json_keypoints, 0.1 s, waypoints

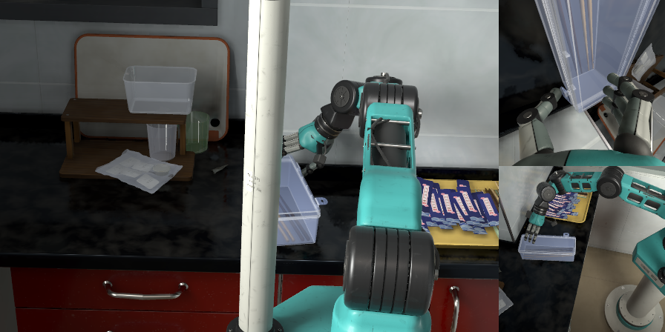R 453 559 79, -20 53 -83, -71 50 49, 59, tips 0 -37 122, 19 41 123, 0 37 123, -19 37 123. Camera -815 -529 924, 64 62 -45, 70 -71 3
{"arm": {"points": [477.3, 495.8, 177.8, 480.9, 539.4, 59.3, 424.6, 578.5, 98.1], "thumb": [0.0, -37.0, 121.5], "index": [19.3, 41.0, 122.7], "middle": [0.0, 36.6, 122.7], "ring": [-19.3, 36.6, 122.9]}}

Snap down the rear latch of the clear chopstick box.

{"arm": {"points": [477.6, 496.8, 175.4, 477.4, 542.4, 59.0, 426.9, 576.3, 93.3], "thumb": [0.0, -32.0, 121.6], "index": [19.3, 32.9, 122.6], "middle": [0.0, 31.9, 122.7], "ring": [-19.3, 32.4, 122.9]}}
